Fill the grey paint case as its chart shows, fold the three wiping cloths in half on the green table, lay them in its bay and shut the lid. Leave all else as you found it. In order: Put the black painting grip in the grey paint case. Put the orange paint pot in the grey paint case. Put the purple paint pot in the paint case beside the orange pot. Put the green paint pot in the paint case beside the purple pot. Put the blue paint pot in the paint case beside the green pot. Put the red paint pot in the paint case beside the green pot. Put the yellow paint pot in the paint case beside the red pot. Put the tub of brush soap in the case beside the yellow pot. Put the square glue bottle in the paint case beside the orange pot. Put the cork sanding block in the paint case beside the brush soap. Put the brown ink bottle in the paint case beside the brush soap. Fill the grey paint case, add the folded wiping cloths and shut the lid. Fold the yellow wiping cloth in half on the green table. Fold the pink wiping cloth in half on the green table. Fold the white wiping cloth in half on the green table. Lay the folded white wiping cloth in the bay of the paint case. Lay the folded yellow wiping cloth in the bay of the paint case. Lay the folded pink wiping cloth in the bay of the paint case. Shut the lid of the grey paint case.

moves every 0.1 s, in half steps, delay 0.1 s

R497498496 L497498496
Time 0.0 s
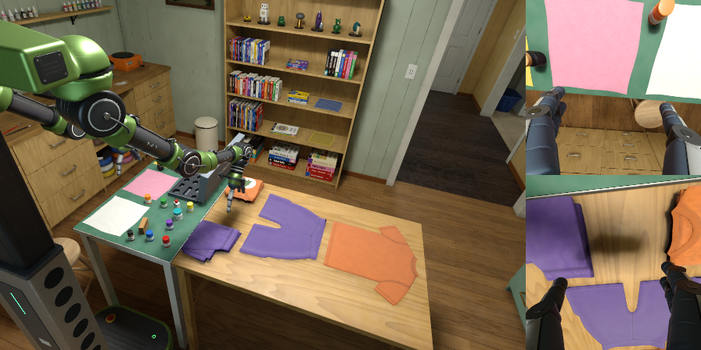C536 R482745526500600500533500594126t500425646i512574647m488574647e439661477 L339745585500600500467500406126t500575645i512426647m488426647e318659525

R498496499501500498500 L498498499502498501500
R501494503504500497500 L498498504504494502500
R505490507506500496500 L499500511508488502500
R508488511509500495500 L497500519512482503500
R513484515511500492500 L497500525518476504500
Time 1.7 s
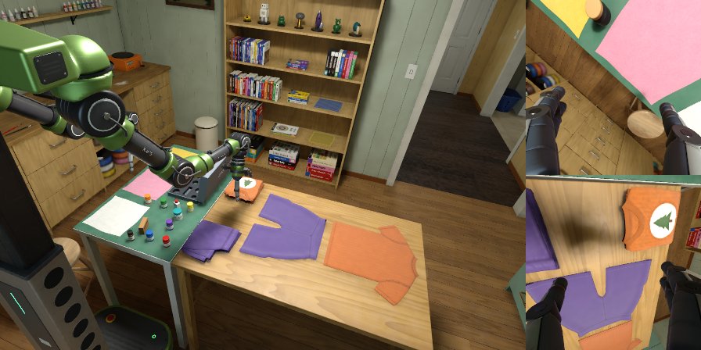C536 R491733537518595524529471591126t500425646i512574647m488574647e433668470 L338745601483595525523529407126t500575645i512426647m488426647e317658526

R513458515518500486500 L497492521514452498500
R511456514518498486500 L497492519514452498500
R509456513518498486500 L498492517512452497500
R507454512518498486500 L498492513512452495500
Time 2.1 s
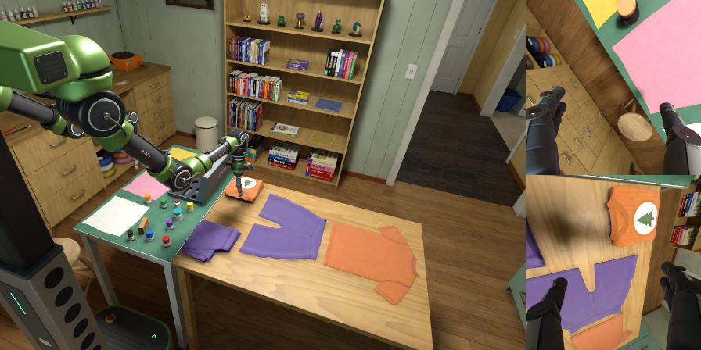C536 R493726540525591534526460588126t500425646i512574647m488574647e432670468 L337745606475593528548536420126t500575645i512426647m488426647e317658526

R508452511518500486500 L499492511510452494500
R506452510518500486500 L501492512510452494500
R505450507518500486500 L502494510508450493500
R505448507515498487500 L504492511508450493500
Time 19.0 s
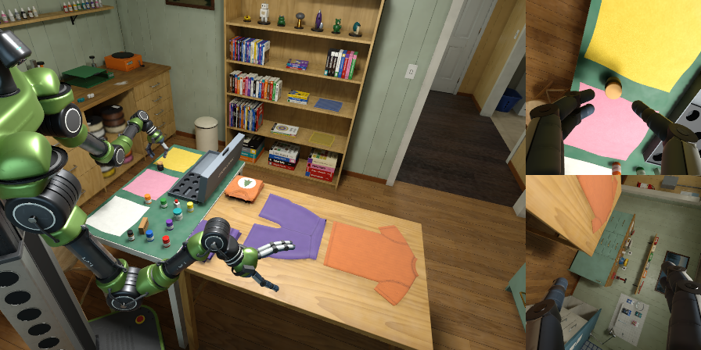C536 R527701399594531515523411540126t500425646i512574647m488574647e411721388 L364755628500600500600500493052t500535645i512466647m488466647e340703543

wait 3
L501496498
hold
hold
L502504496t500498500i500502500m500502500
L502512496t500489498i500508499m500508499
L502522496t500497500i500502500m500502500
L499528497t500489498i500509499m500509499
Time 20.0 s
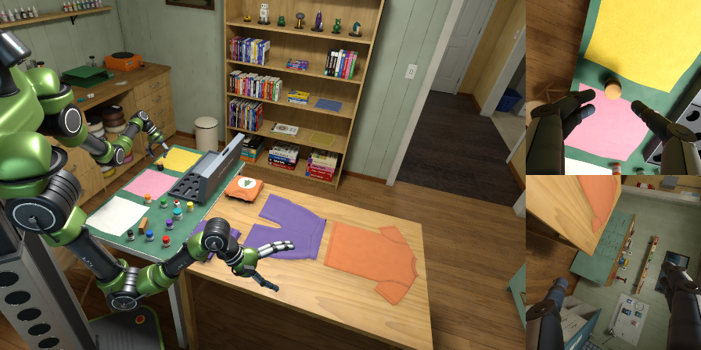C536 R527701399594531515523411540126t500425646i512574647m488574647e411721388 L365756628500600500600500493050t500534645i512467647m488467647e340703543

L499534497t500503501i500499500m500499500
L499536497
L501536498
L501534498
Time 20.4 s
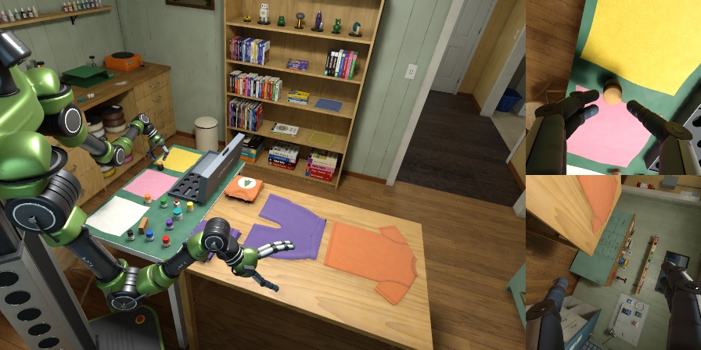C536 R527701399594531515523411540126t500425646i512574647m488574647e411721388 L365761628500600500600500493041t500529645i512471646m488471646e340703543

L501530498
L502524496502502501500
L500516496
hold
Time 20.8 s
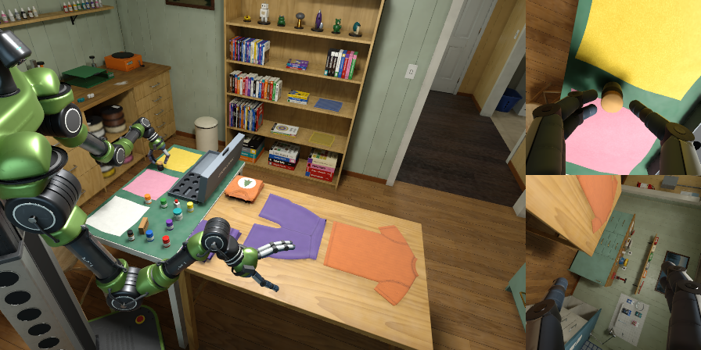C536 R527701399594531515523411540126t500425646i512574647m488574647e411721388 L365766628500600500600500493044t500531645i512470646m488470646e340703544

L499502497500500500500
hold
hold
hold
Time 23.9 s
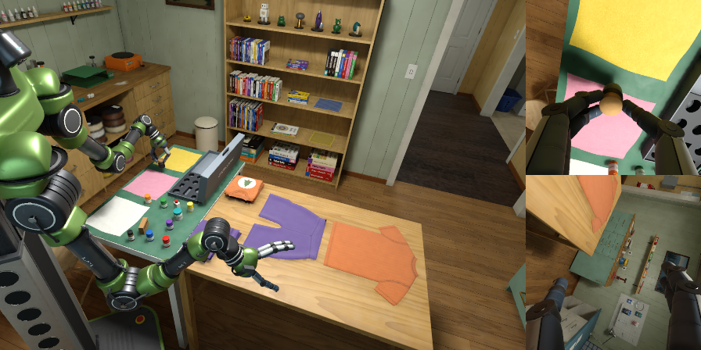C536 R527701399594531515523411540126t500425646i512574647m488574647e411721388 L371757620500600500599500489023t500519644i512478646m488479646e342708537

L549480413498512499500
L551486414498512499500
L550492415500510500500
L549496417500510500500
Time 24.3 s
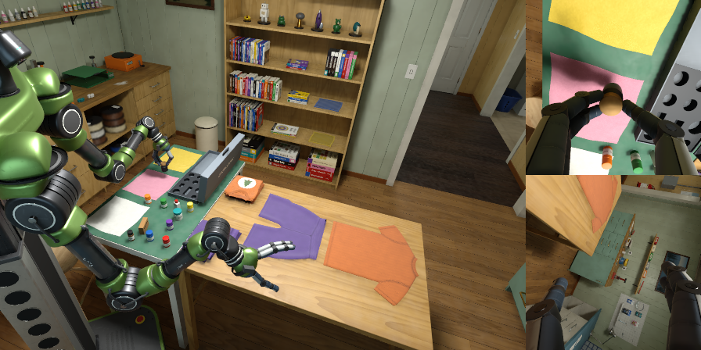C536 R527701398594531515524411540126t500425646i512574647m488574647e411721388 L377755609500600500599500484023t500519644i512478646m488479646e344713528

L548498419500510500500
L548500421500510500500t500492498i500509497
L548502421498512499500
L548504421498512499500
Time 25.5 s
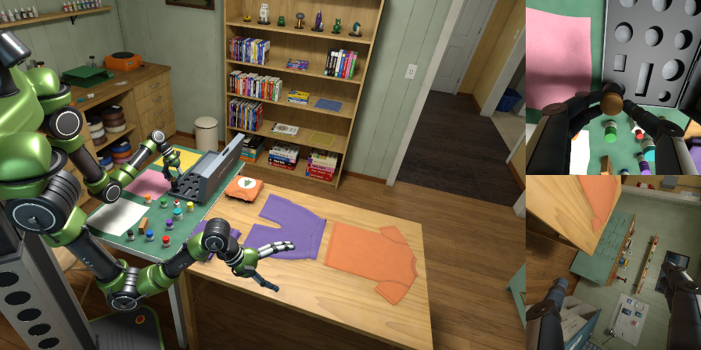C536 R527701398594531515524411540126t500425646i512574647m488574647e411721388 L399756575500600500595500468023t500519645i512479646m488479646e346722505

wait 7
L498500499
hold
hold
L498504499
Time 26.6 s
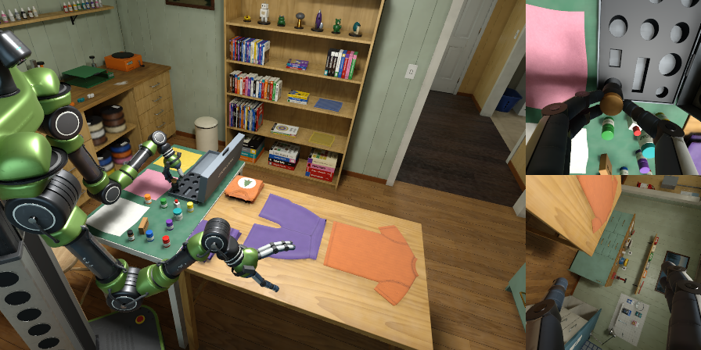C536 R527701398594531515523411540126t500425646i512574647m488574647e411721388 L400756572500600499594500467023t500519645i512479646m488479646e346722504

L500510500
L500516500502500501500
L500520500
L500522500
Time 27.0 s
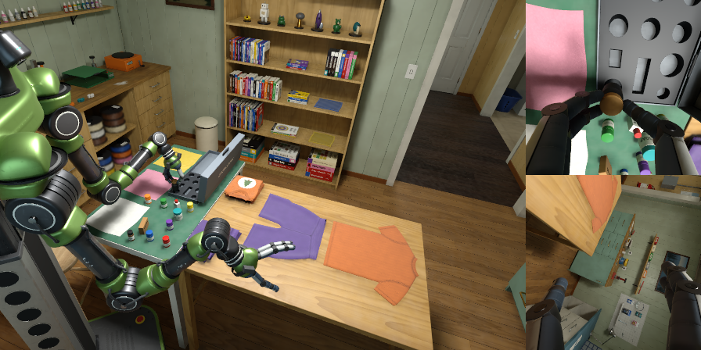C536 R527701398594531515523411540126t500425646i512574647m488574647e411721388 L401758572500600500594500467023t500519645i512479646m488479646e346722504

L500520500
L498514499501498498500
L498506499
hold
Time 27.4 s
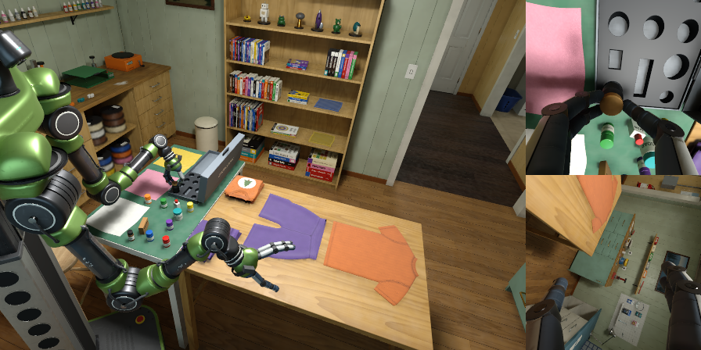C536 R527701398594531515524411540126t500425646i512574647m488574647e411721388 L401761572500600500594500467023t500519645i512479646m488479646e346722503

hold
hold
L498502499
L499504497500502500500
L499510497
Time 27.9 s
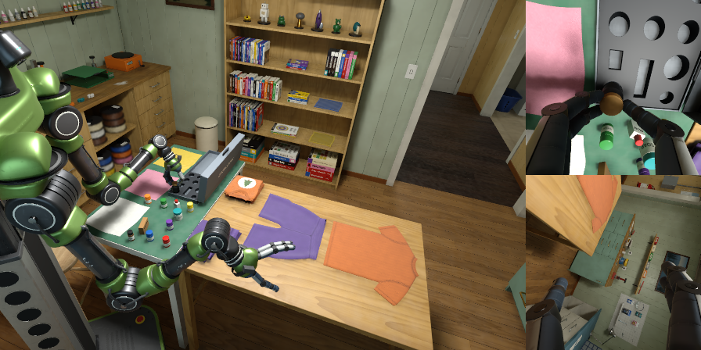C536 R527701398594531515524411540126t500425646i512574647m488574647e411721388 L401761572500600500595500467023t500519645i512479646m488479646e345722503

L499512497
L499514497
L498516499
L498516499
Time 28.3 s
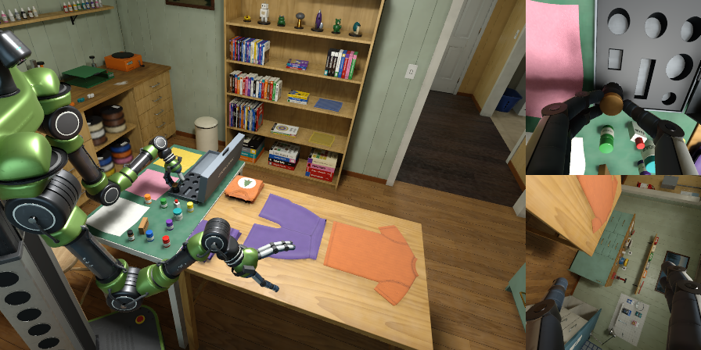C536 R527701398594531515524411540126t500425646i512574647m488574647e411721388 L401763572500600500594500467023t500519645i512479646m488479646e345722502

L498514499
L498512499
L498510499
hold
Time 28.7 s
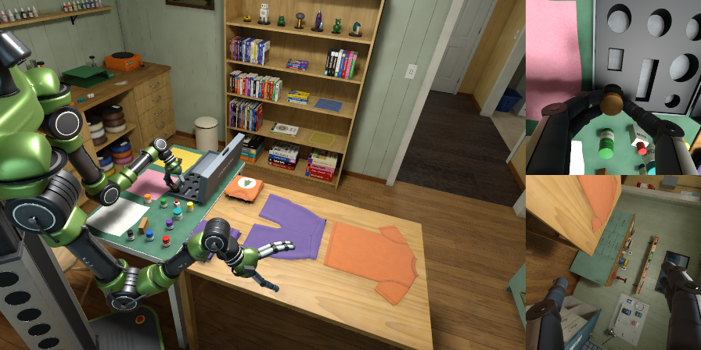C536 R527701398594531515524411540126t500425646i512574647m488574647e411721388 L401765572500600500594500467023t500519645i512479646m488479646e345723502

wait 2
L498502499t500493498i500506498m500506498
Lt500498499i500502499m500502499
L498504499t500501500i500499500m500499500
Lt500502500i500498500m500498500
Lt500503500i500497500m500496500
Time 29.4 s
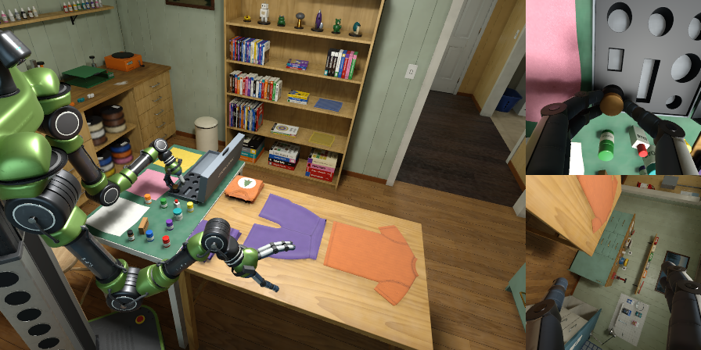C536 R527701398594531515523411539126t500425646i512574647m488574647e411720388 L401766572500600500594500467025t500521645i512478646m488479646e345723502

Lt500504500i500496500m500495500
Lt500509500i500492500m500493500
Li500495500
hold
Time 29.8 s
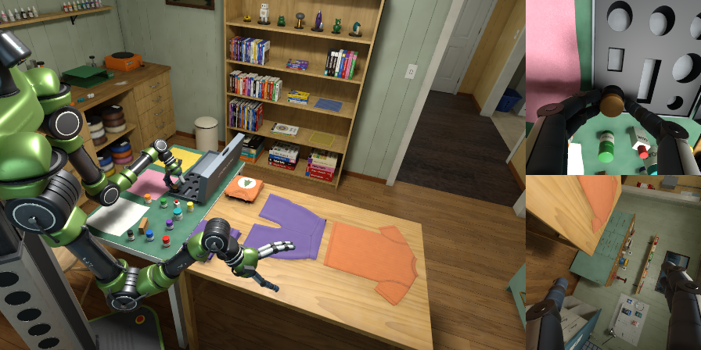C536 R527701398594531515524411540126t500425646i512574647m488574647e411721388 L401767572500600500594500467036t500526645i512473646m488473646e345723502

hold
L500488500
L498476499
L495464496
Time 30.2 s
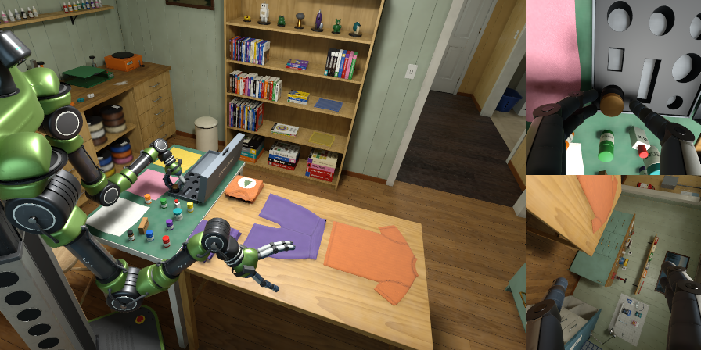C536 R527701398594531515523411540126t500425646i512574647m488574647e411721388 L401766572500600500594500467044t500531645i512471646m488470646e345723502

L487458491
L473458482i500499501m500500501
L460460474
L441468462
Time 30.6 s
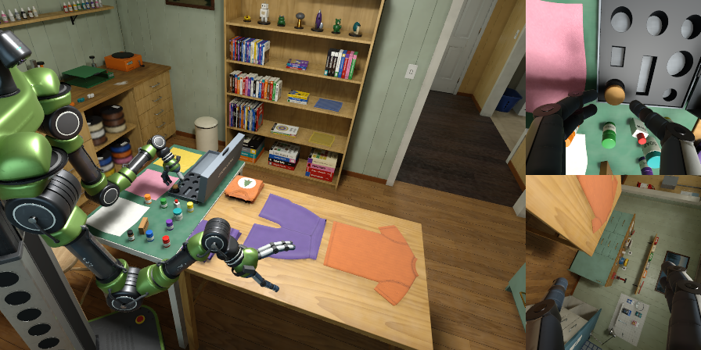C536 R527701398594531515524411540126t500425646i512574647m488574647e411721388 L399761571500600500594500467044t500531645i512470646m488470646e345723502

L424478452
L409488444
L403494439499500502500
L405500440
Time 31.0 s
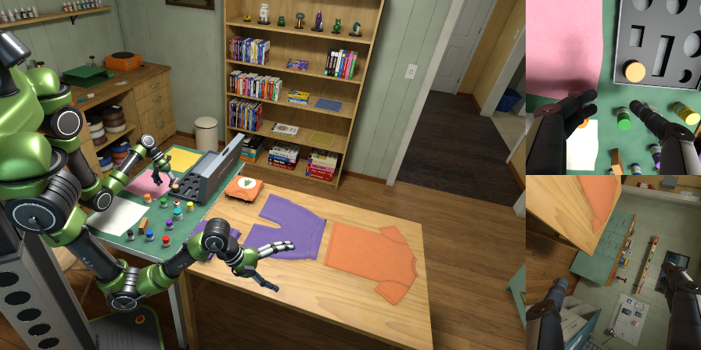C536 R527701398594531515523411540126t500425646i512574647m488574647e411721388 L388757564500600501594500467045t500531645i512469647m488470647e340724494

L409506444
L423514453
L436522462
L454530471
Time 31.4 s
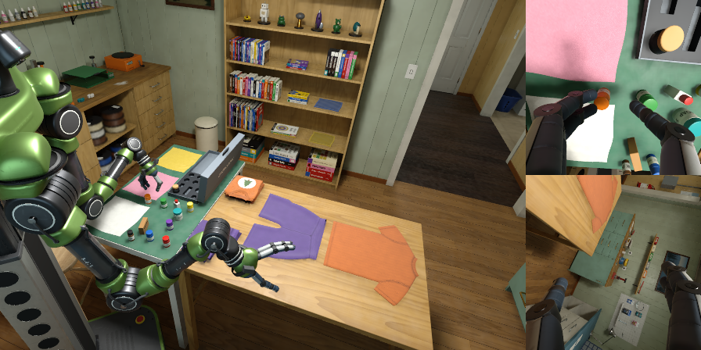C536 R527701398594531515523411539126t500425646i512574647m488574647e411720388 L374758556500600500594500467044t500531645i512469647m488470647e335725483

L469536481
L483540489
L491540496
L496536498
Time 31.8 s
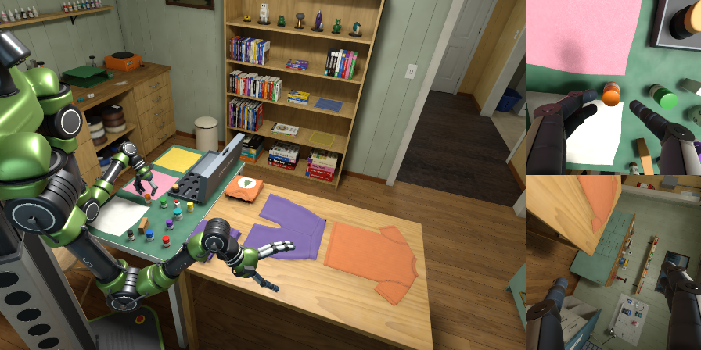C536 R527701398594531515524411539126t500425646i512574647m488574647e411720388 L370764553500600500594500467044t500531645i512469647m488470647e334725477

L498530499
L498520499
hold
hold
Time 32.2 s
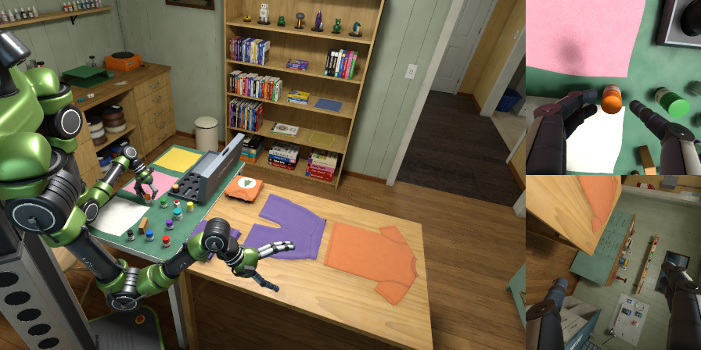C536 R527701398594531515524411539126t500425646i512574647m488574647e411720388 L369768553499600500594500467044t500531645i512469647m488470647e334725476

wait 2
Lt500495501i500505500m500506500
hold
Lt500495500i500506500m500506500
Lt500494500i500506500m500506500
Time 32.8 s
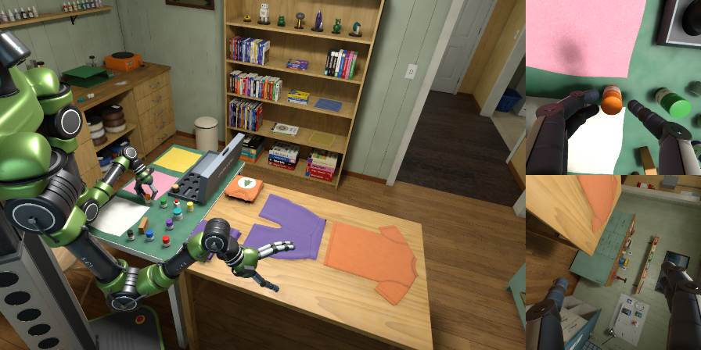C536 R527701398594531515524411539126t500425646i512574647m488574647e411720388 L369768553499600500594501467037t500528646i512473647m488474647e334725476

Lt500494500i500506500m500506500
Lt500494500i500506500m500506500
Lt500494500i500506500m500506500
Lt500494500i500506500m500506500
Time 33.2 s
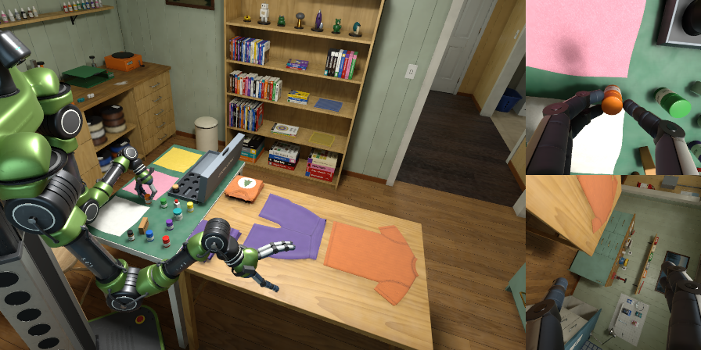C536 R527701398594531515524411539126t500425646i512574647m488574647e411720388 L369768553499600500594501467024t500521646i512479647m488481647e334725476

L498500499t500497499i500502499m500503499
Lt500493497i500505498m500505498
Lt500489495i500508496m500508496
Lt500488495i500509497m500509496
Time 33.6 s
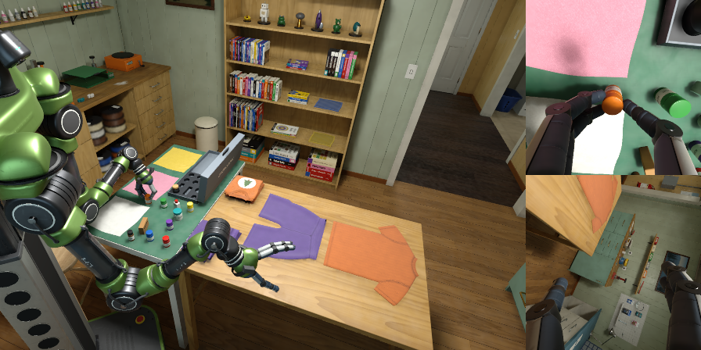C536 R527701398594531515524411539126t500425646i512574647m488574647e411720388 L369768553500600500594501467021t500520646i512481647m488482647e334725476

Lt500489496
hold
hold
L498490499
L498480499
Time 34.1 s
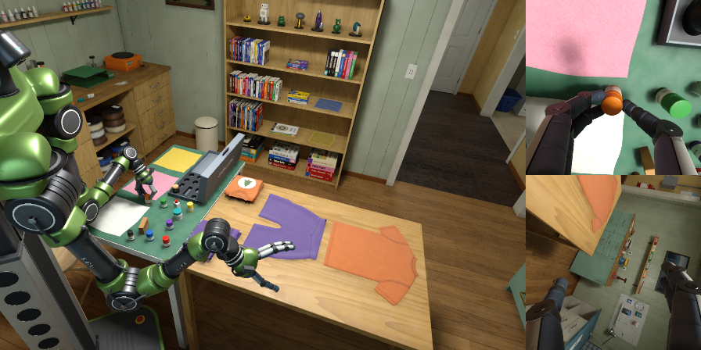C536 R527701398594531515524411539126t500425646i512574647m488574647e411720388 L369769553499600500594501467020t500518645i512481647m488482647e334725476

L498466499
L500458500
L500452500
L503448504
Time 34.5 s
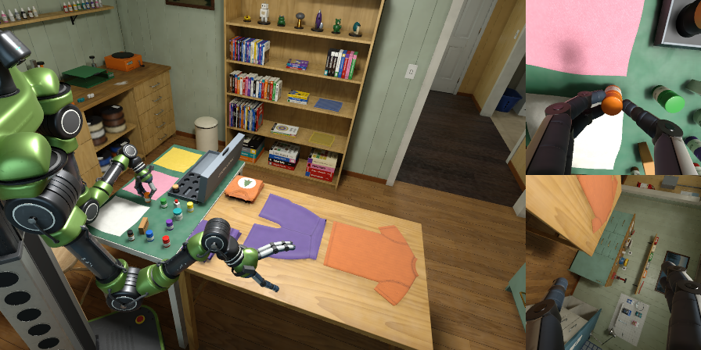C536 R527701398594531515523411539126t500425646i512574647m488574647e411720388 L369765553499600500594501467020t500518645i512481647m488482647e334725476

L508450511
L516452521
L530462535
L543470548
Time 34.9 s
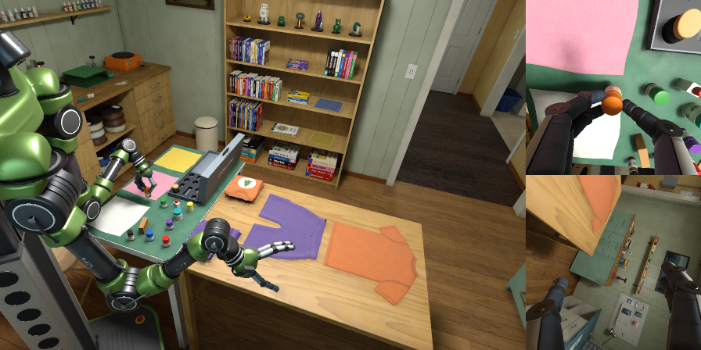C536 R527701398594531515523411539126t500425646i512574647m488574647e411720388 L370758554500600500594501467020t500518645i512481647m488482647e335725479

L556480563498500499500
L565488572
L570492579
L573496583
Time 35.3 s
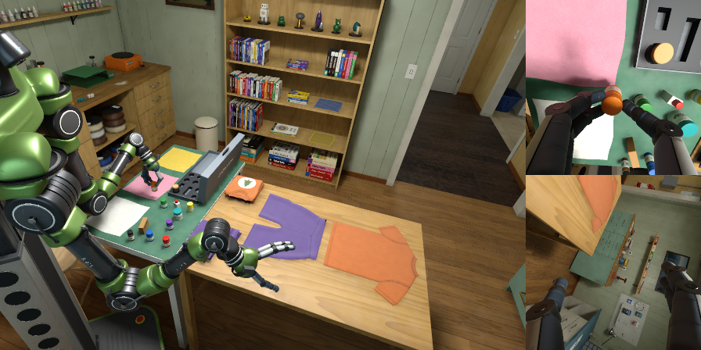C536 R527701398594531515524411539126t500425646i512574647m488574647e411720388 L378754563499600500594500467020t500518645i512481647m488482647e338725491

L575496583
L575498583
L577498584
L575498583
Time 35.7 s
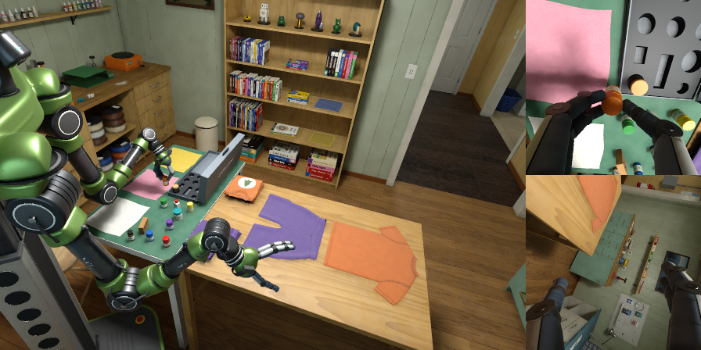C536 R527701398594531515523411540126t500425646i512574647m488574647e411720388 L390753576499600499594500467020t500518645i512481647m488482647e344722505

L573500583
L569502578
L562506568
L552510559
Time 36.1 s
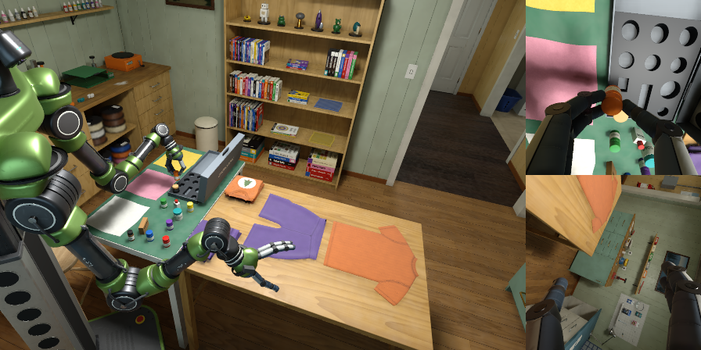C536 R527701398594531515524411540126t500425646i512574647m488574647e411721388 L401754588499600499594500467020t500518645i512481647m488482647e351717518

L541512544
L529512532
L517508520
hold
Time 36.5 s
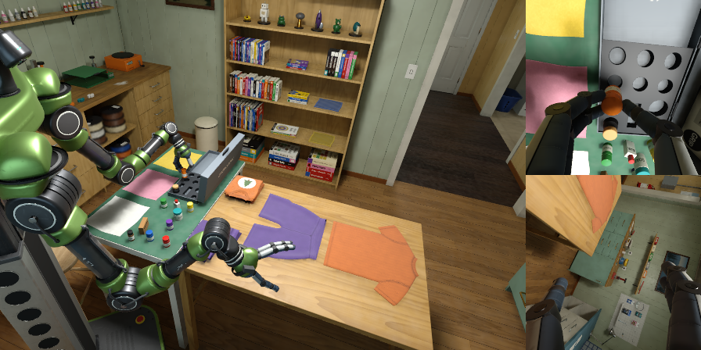C536 R527701398594531515523411540126t500425646i512574647m488574647e411721388 L409756597500600499594500467020t500518645i512481647m488482647e355713526

hold
hold
hold
L499504497
L498508499
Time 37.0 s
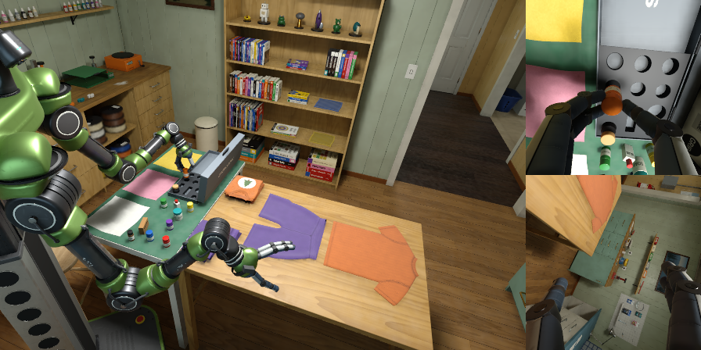C536 R527701398594531515523411540126t500425646i512574647m488574647e411721388 L410757598500600499594500467020t500518645i512481647m488482647e356712527

L498514499
L498518499
L498520499
L498520499
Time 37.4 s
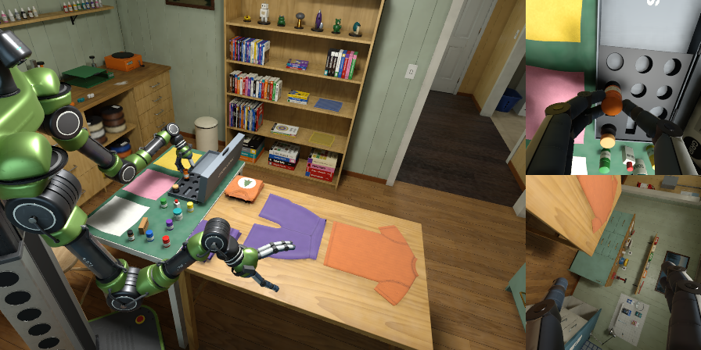C536 R527701398594531515523411540126t500425646i512574647m488574647e411721388 L410759598500600499594500467020t500518645i512481647m488482647e356712527

L500518500
L500516500
L498514499
L498514499
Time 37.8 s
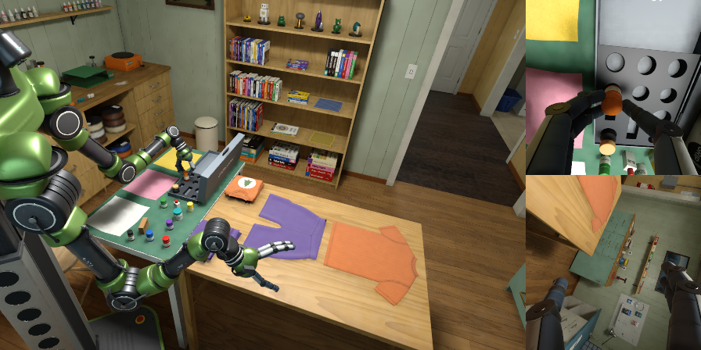C536 R527701398594531515523411540126t500425646i512574647m488574647e411721388 L410761598500600499594500467020t500518645i512481647m488482647e356712527

L499514497
L499516497
L499516497
L499516497
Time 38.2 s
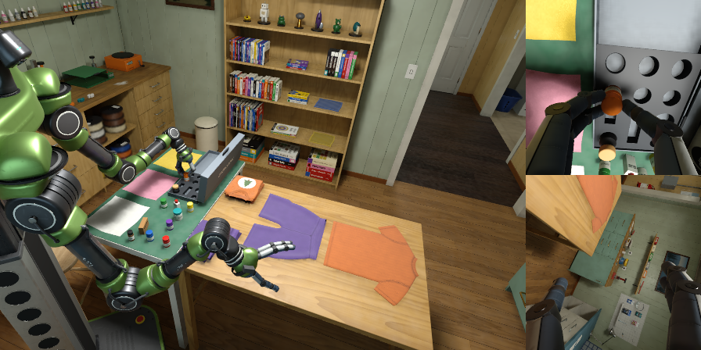C536 R527701398594531515523411540126t500425646i512574647m488574647e411721388 L410764598500600499594500467020t500518645i512481647m488482647e356712526

L498514499
L498512499
hold
hold
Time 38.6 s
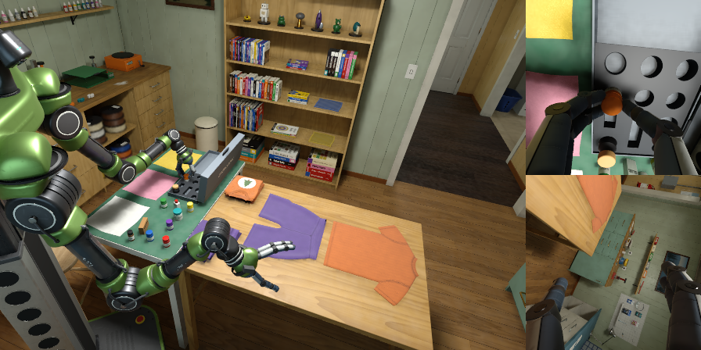C536 R527701398594531515523411540126t500425646i512574647m488574647e411721388 L410767598500600499594500467020t500518645i512481647m488482647e356712526

hold
hold
Lt500493498i500507498m500507498
Lt500498499i500502499m500502499
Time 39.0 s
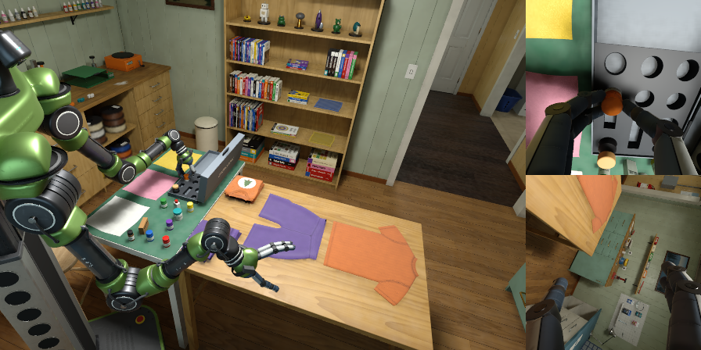C536 R527701398594531515523411539126t500425646i512574647m488574647e411721388 L410767598500600499594500467020t500518645i512481647m488482646e356712526

Lt500501500i500499500m500499500
Lt500502500i500498500m500498500
Lt500503500i500496500m500497500
Lt500504500i500495500m500496500
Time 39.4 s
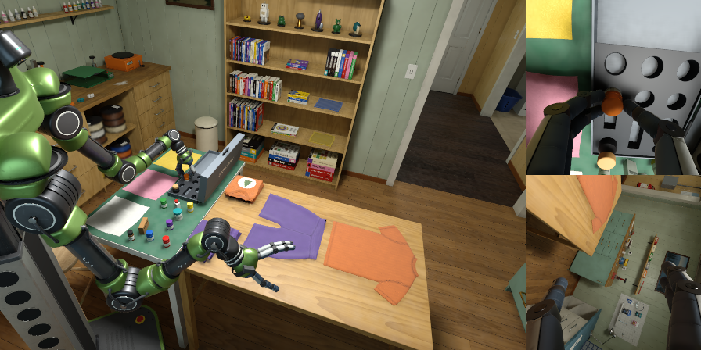C536 R527701398594531515524411540126t500425646i512574647m488574647e411721388 L410767598500600499594500467024t500521645i512480647m488481646e356712526

Lt500509500i500492500m500491500
L499498497t500507500
hold
hold
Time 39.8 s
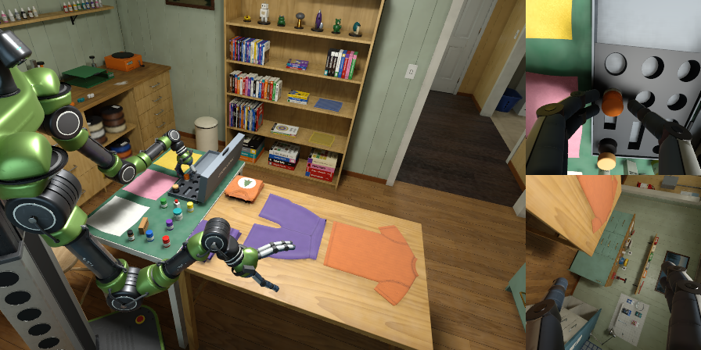C536 R527701398594531515523411540126t500425646i512574647m488574647e411721388 L410768598500600499594500467040t500529645i512472647m488473647e356712526

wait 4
L498488499
L499478497
L498466495
L499458488
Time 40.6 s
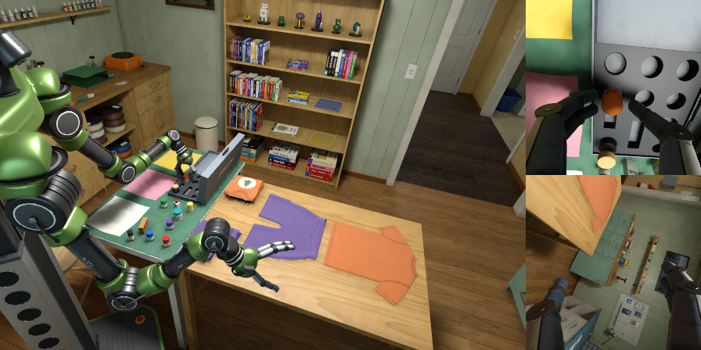C536 R527701398594531515523411540126t500425646i512574647m488574647e411721388 L410767598500600499594500467041t500530645i512471647m488471647e356712526

L497456474
L498458459
L498466437
L497474419
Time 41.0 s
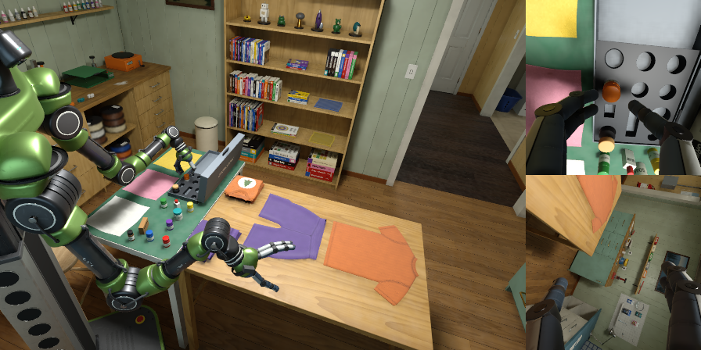C536 R527701398594531515523411540126t500425646i512574647m488574647e411721388 L410760596500600500594500467041t500530645i512471647m488471647e355713524

L496484400
L496490389
L495496382
L496498380500500500500
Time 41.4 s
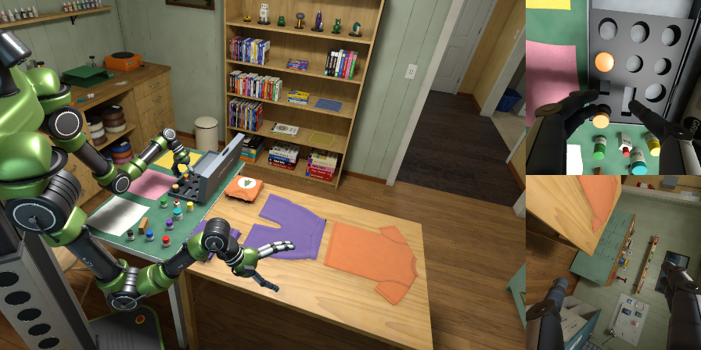C536 R527701398594531515524411540126t500425646i512574647m488574647e411721388 L409757582500600500594500467041t500530645i512471647m488471647e352718514

L494498379
L494498379
L495498378
L495500378
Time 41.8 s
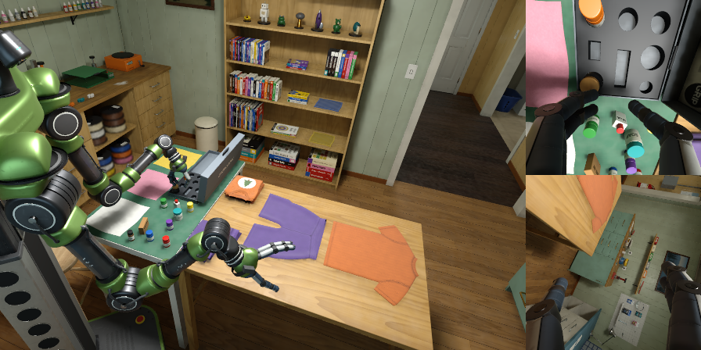C536 R527701398594531515524411539126t500425646i512574647m488574647e411721388 L409757564500600500594500467041t500530645i512471647m488471647e346723500

L495500378
L494500379
L494500379
L494500379
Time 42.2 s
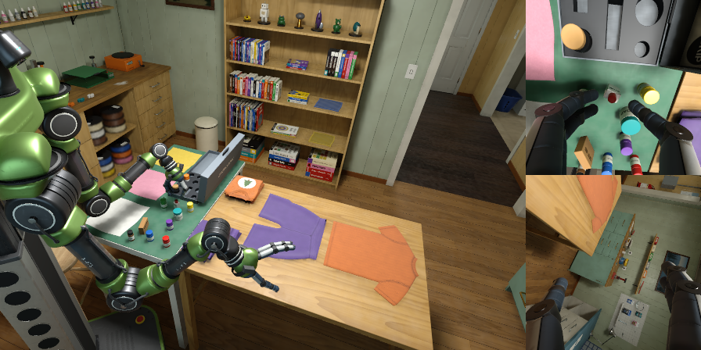C536 R527701398594531515524411539126t500425646i512574647m488574647e411721388 L409757548500600500594500467041t500530645i512471647m488471647e339725487

L494500379
L495500382
L495504388
L496508398
